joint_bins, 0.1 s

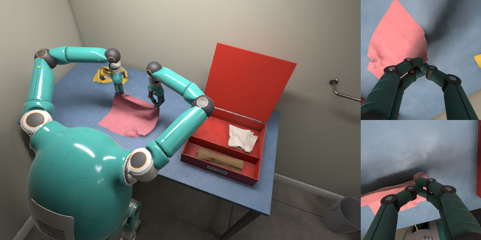R joints 122 57 -81 101 -73 91 -5, 478 -106 140, -1 -4 -100, -25 -97 4, 0, tips 0 -4 143, 12 0 145, -12 -1 144. L joints 119 60 -77 102 -73 91 104, 477 113 142, -3 -2 -100, 82 57 -4, 0, tips 0 7 145, 12 -4 147, -12 3 144. Torso joints 416. Base. Camera -246 -440 1053, 59 16 -79, 35 -94 7

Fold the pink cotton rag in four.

124 124 126 120 124 126 123 0 128 128 128 128 128 128 128 128 128 124 124 126 120 124 126 122 0 128 128 128 128 128 128 128 128 128 128 128 128 128
